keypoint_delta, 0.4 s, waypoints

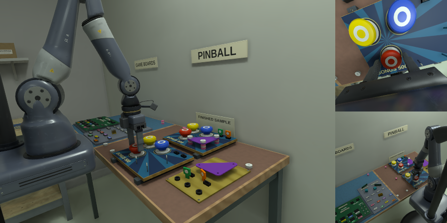R -141 267 707, 0 100 0, 58 0 -82, 62. Base. Camera 312, -2 21 98, 100 9 0

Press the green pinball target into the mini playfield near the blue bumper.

R502486498523501468475501532 B500500500
